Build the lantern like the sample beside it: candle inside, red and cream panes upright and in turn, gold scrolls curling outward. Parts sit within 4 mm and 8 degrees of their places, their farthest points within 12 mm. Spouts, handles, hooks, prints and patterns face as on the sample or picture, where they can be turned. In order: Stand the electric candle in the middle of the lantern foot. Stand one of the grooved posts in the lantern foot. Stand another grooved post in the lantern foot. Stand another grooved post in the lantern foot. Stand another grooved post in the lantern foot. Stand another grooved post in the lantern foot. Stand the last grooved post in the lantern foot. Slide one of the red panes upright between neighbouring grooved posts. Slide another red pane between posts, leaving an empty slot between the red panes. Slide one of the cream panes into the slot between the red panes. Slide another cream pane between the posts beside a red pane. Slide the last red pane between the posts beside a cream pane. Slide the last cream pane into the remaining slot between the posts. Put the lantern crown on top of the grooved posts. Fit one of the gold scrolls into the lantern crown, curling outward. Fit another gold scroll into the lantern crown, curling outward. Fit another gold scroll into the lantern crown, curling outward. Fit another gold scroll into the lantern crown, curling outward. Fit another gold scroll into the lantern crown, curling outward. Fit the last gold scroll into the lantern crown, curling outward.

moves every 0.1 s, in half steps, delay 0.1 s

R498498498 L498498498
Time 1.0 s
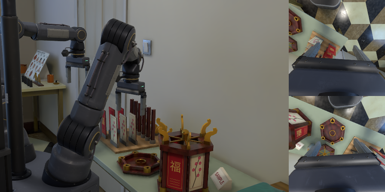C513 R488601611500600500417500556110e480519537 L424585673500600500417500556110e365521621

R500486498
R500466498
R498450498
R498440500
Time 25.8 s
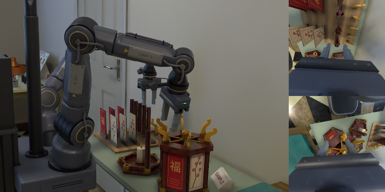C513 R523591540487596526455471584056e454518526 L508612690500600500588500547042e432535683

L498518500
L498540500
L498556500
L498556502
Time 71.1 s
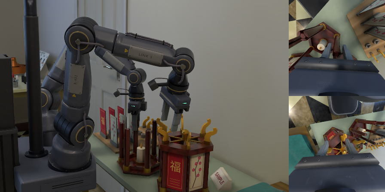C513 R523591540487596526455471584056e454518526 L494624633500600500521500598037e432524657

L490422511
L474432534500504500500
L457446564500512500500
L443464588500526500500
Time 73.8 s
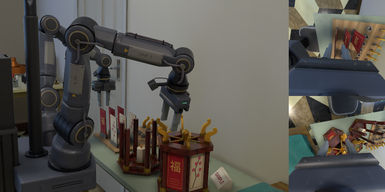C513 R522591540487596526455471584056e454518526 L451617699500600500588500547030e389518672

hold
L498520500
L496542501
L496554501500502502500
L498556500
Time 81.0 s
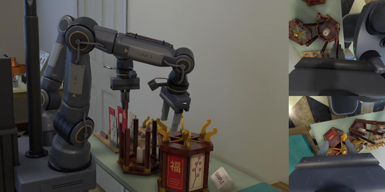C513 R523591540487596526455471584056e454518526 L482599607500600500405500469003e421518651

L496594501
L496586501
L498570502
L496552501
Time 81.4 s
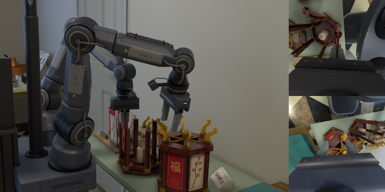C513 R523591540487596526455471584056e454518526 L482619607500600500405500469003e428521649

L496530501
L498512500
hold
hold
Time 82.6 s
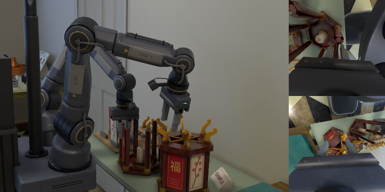C513 R523591539487596526455471584056e454518526 L482627607500600500405500469022e432523647

L496448501
L497426504
L496416512
L489424545500498500500
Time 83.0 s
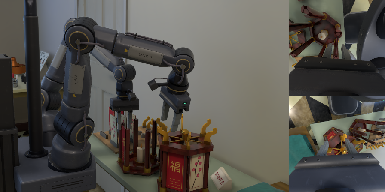C513 R523591540487596526455471584056e454518526 L482615608500600500405500469030e427520649

L481446582
L474462611500496500500
L470474623500494500500
L471482629500492500500
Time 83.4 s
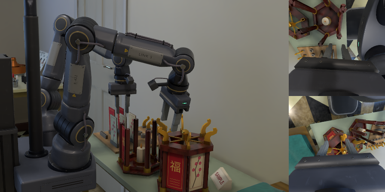C513 R523591540487596526455471584056e454518526 L478604627501600500406500467030e414517658

L471488629502492500500
L469494631502490502500
L469496631502490502500
L471500631502490500500
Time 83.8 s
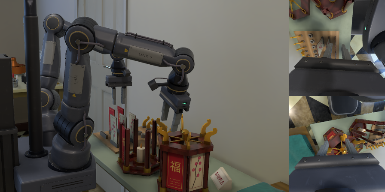C513 R523591540487596526455471584056e454518527 L472602655500600499408500461030e401517666

L471504633502490500500
L469508633502492500500
L469512631500492500500
L472520625
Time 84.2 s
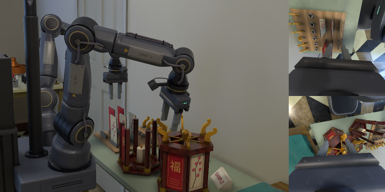C513 R523591540487596526455471584056e454518526 L466603684500600500411500455030e395517669

L476532612502498500500
L483546580
L489552543
L493546517
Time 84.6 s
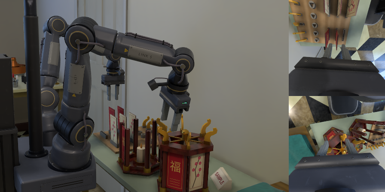C513 R523591540487596526455471584056e454518526 L462612704499600500412499453030e398519673

L497532504
L500516500
hold
hold
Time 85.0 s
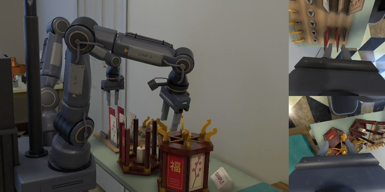C513 R522591540487596526455471584056e454518526 L462618706499600500412500453030e401520675

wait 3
L498500498
hold
L498498498
hold
hold
L500520500
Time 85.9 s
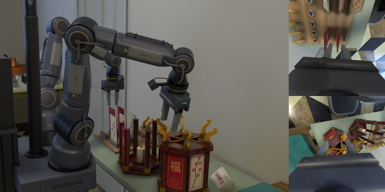C513 R522591540487596526455471584056e454518526 L462618705500600500412500453030e401520675

L500540498498498498500
L498554498
L498556500
L498544500
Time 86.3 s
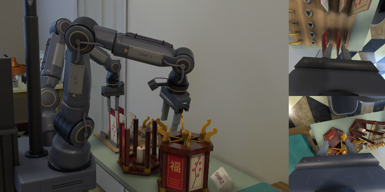C513 R523591540487596526455471584056e454518526 L462627705500600500412500453030e405521677

L498528500
L498514500
hold
hold
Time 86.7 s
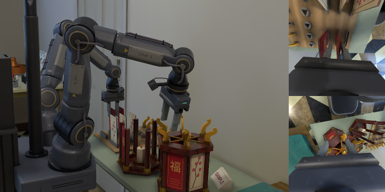C513 R522591540487596526455471584056e454518526 L462632705500600500412500452030e409523679

L498500500500500500470
hold
L498498500
hold
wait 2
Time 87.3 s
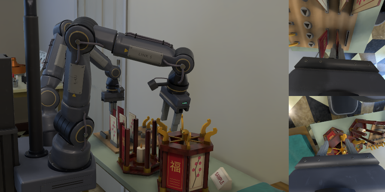C513 R522591540487596526455471584056e454518526 L462632705500600500412500452004e409523679

hold
hold
L498476500
L498448498
L499414492500504500500
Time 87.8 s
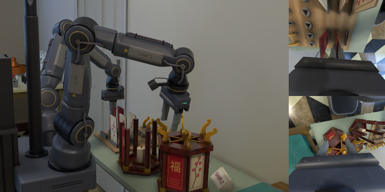C513 R523591540487596526455471584056e454518526 L462629705500600500412500453003e408522678

L502390486500508500500
L505378470500520500500
L510378453500532500500
L514388435500546502500
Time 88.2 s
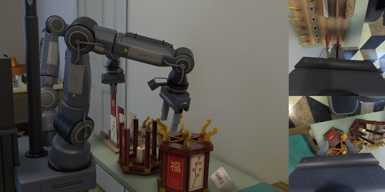C513 R522591540487596526455471584056e454518526 L463605701501600500407501462003e397519673

L521396420500558502500
L527412407500564500500
L533422396500570500500
L538436389500570500500
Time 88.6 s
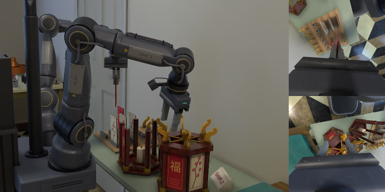C513 R523591540487596526455471584056e454518526 L469584683500600500400500505003e391517669

L543448385498568500500
L547458384498562500500
L551466383500554500500
L556474379500542500500
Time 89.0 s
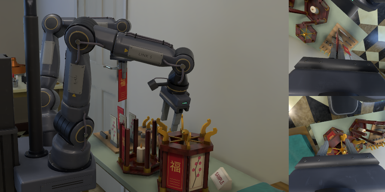C513 R523591540487596526455471584056e454518526 L479573658500600500415500552003e399517667

L560482380498530500500
L561488384498514500500e590514466
L565494385
L566504389500500500500
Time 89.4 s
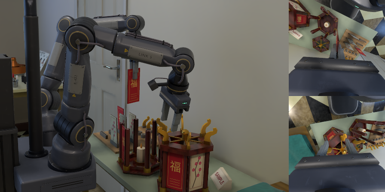C513 R523591540487596526455471584056e454518526 L492570632499600500426499567003e417519661

L569512387
L569524398
L565536409
L551548435
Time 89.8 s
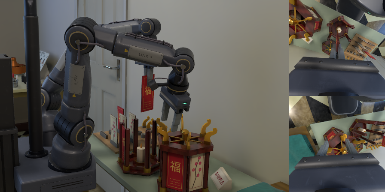C513 R523591539487596526455471584056e454518526 L507573608499600500426499567003e437525646

L530552462
L513544484
L503532496
L499516504
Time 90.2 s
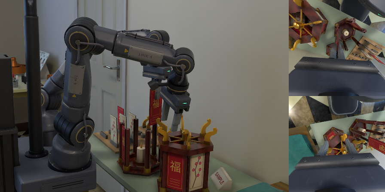C513 R523591540487596526455471584056e454518526 L514584600499600500426499567003e446531638

L497504504
hold
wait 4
L495498503
hold
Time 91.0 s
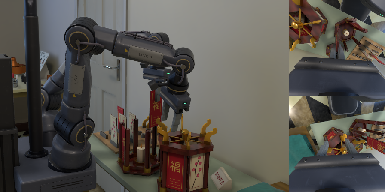C513 R523591539487596526455471584056e454518526 L514585600499600500426500567003e446531639

hold
hold
L498506500500502498500
L498512500
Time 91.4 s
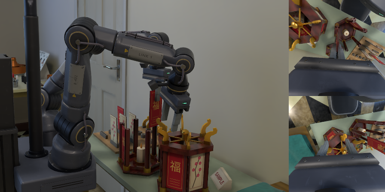C513 R523591540487596526455471584056e454518526 L514585601499600500426500567003e446531639

L498512502
L498510502
L496512501
L496512501
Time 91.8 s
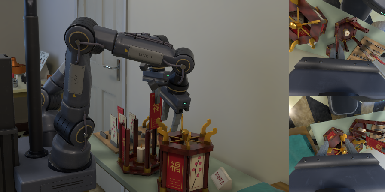C513 R523591540487596526455471584056e454518526 L514588601500600500426500567003e445531639

L498506502
hold
hold
L498522500
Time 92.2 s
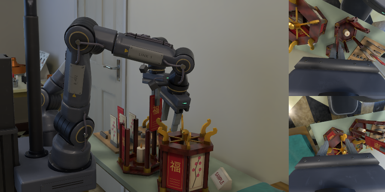C513 R523591540487596526455471584056e454518526 L514590601500600500426500567003e445531640

L498546500
L498570502
L498586502
L496596501e521518509
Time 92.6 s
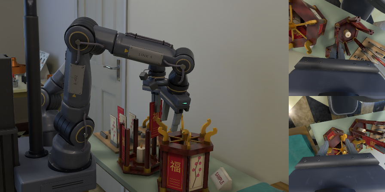C513 R523591539487596526455471584056e454518526 L514599601500600500426500567003e447532640

L496594499
L498584500
L498570502
L496550501
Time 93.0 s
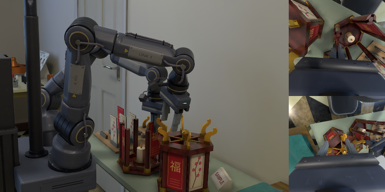C513 R523591540487596526455471584056e454518526 L514618601500600500426500567003e451536641

L498530502
L498514502
hold
hold
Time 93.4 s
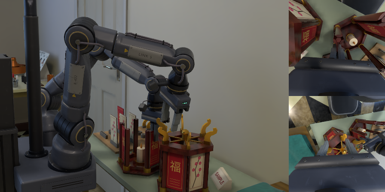C513 R522591540487596526455471584056e454518526 L514627601500600500426500567003e453538641

L498504500500500500519
hold
hold
L498502502
hold
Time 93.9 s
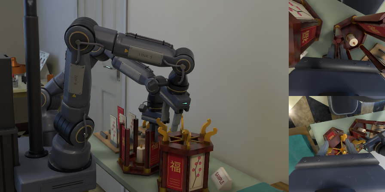C513 R523591539487596526455471584056e454518526 L514628600500600500426500567022e454538640

hold
hold
hold
L498476500498500500508
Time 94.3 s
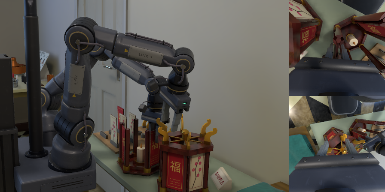C513 R523591540487596526455471584056e454518526 L514628601500600500426500567022e453538641

L498450502
L497426504
L491414507
L475422532500494500500
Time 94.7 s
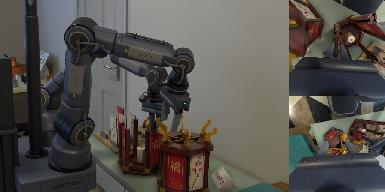C513 R523591540487596526455471584056e454518526 L514616601500600499426501567025e451535642

L456442562502486500500
L440460588502468500500
L427474602500448500500
L424484609500430500500e412460555
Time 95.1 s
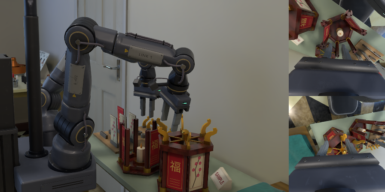C513 R523591540487596526455471584056e454518526 L504605616500600500415500553030e438526649

L424490609500420502500e413468549
L424494607500416502500
L424500607502416500500
R498498500500500500500 L426506606502424500500
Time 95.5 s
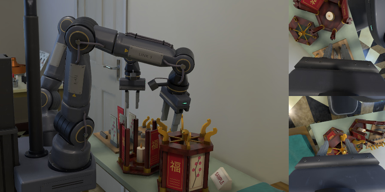C513 R523591540487596526455471584056e454518526 L487603639500600500400500496030e418519660

L424510609500434502500
L427520604500454502500
R496498501 L435530591502474500500
L456542560502490500500
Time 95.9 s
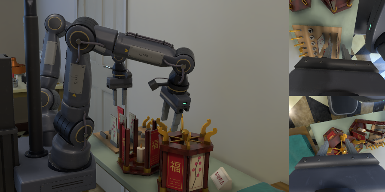C513 R523591540486596526455471584056e454518527 L472607662500600500411500455030e402517665

L474552534
L489546517
L495530505
L498514500
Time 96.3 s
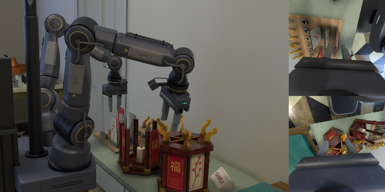C513 R522591540486596526455471584056e454518527 L467616669500600500412500453030e400517667

L498504498
hold
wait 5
L500500500
hold
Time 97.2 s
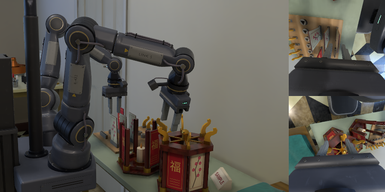C513 R522591540486596526455471584056e454518527 L467618669500600500412500453030e401517667

hold
L496498499
L496508499
L498528500
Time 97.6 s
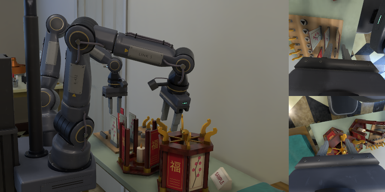C513 R522591540486596526455471584056e454518527 L467618669500600500412500453030e401517667

L498546500
L498556500
L496552499498500498500
L498538500
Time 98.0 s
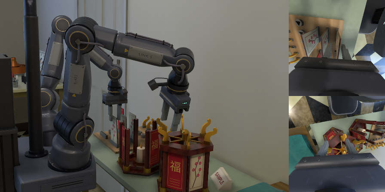C513 R522591540487596526455471584056e454518527 L468628668500600500412500453030e407518668

L498518502
L498506500
L498500500
hold
hold
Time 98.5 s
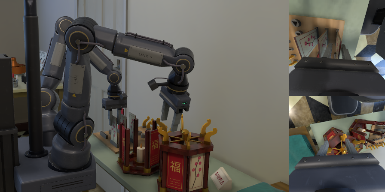C513 R522591540486596526455471584056e454518526 L467632669500600500412500453030e411519668

L498500500500500500470
hold
L498498500
hold
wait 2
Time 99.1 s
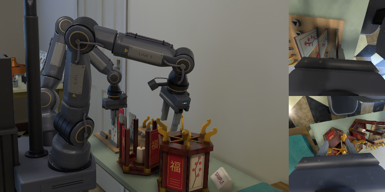C513 R522591540486596526455471584056e454518526 L467632668500600500412500453004e411519668

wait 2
L498478500
L498454500
L501424494500506500500
L504402488500514500500
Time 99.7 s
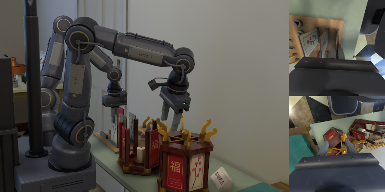C513 R522591540486596526455471584056e454518526 L467628668500600500412500453003e407518668

L508390473500536500500
L513392457500558500500
L519404444502572500500
L522422439500580502500
